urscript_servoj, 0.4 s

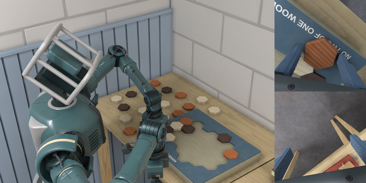R joints 116 66 -91 126 -68 102 -117, 330 -252 264, 0 0 -100, 0 100 0, 110. L joints 105 61 -120 124 81 -71 117, 379 254 70, 7 3 -100, -80 60 -4, 68. Torso joints 426. Base. Camera 274 -1179 1153, 2 86 -51, 100 -4 -4
servoj([2.0210, 1.1491, -1.5851, 2.2077, -1.1813, 1.7743, -2.0440]) # right
rq_move(0) # right
servoj([1.8254, 1.0619, -2.0976, 2.1690, 1.4213, -1.2422, 2.0398]) # left
rq_move(97) # left
set_torso([0.426])
set_base([0.000, 0.000, 0.0000])

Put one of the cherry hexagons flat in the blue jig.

rq_move(142) # left
